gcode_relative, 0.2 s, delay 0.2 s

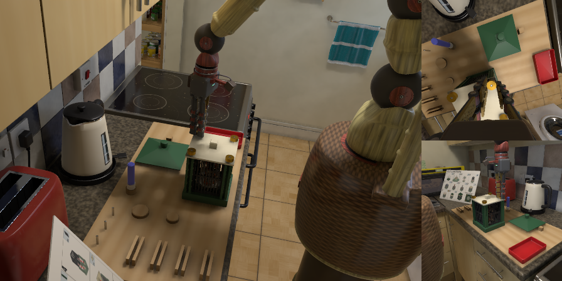R 526 107 1110, 0 0 -100, -1 -100 0, 22. Camera 115 1074 1738, 30 -79 -54, -90 -42 11

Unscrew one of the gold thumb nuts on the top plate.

G91 G1 X0.7 Y0.3 Z1.0 A-0.1 B-0.1 C23.9 S12.1
